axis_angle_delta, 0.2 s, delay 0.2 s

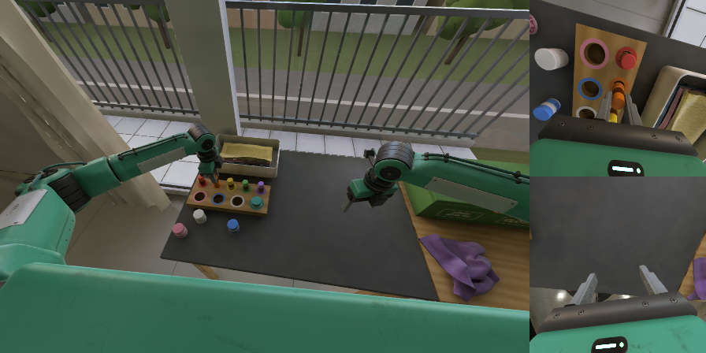R 456 -261 180, 0 0 -100, 23 -97 0, 80. L 594 252 90, -1 -1 -100, 100 1 -1, 22. Base. Head 5 52. Camera 130 6 721, 61 5 -79, 9 -100 0

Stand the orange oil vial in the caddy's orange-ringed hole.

right position: 0.0 0.0 0.0
left position: 0.1 0.0 -0.9; gripper: 1.3
base: 0.0 0.0 0.0
